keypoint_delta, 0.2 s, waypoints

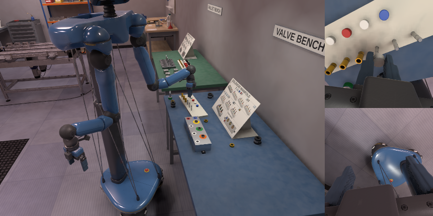R -480 845 830, 0 100 0, -88 0 48, 94. L 204 843 1594, 0 100 1, -37 1 -93, 21. Base. Camera 959, -2 52 86, 100 3 0

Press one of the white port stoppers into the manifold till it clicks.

R500500499 L490495408507500518491501479 B500500499
